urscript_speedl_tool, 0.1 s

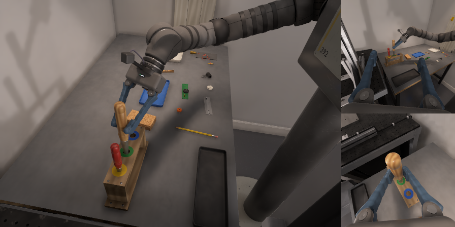R -104 427 396, -40 66 -64, -85 0 53, 27. L 309 288 143, -79 7 60, 61 17 78, 124. Camera 651, 4 69 72, 100 -5 0

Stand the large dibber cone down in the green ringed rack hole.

speedl(in_tool([-0.047, -0.001, 0.044, 0.00, 0.00, 0.00]), a=5) # right
rq_move(219) # right
speedl(in_tool([0.000, 0.000, 0.000, 0.00, 0.00, 0.00]), a=5) # left
rq_move(0) # left
